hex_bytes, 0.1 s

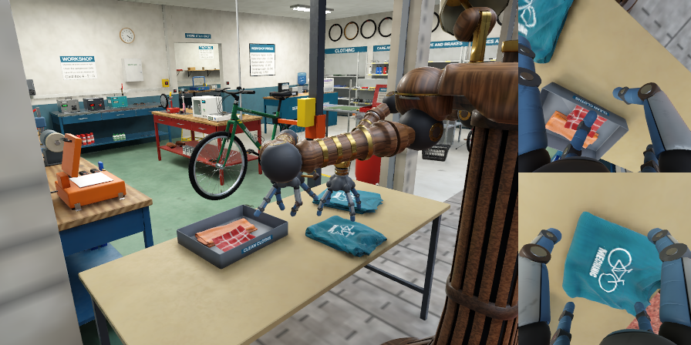R 371 671 1555, 0 100 0, 34 0 -94, 195, tips 0 -110 179, 110 0 179, 0 110 179, -110 0 179. L 100 552 1291, 0 100 0, 52 0 -85, 50, tips 0 35 179, 146 0 158, 0 -35 179, -144 0 160. Base. Camera 789, -1 29 96, 100 3 0

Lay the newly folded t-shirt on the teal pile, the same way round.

83B77B7E27FC7FE744000800800800800800800800800800800800800800800800800800800BEB800800800800800800800800800800800800800800800
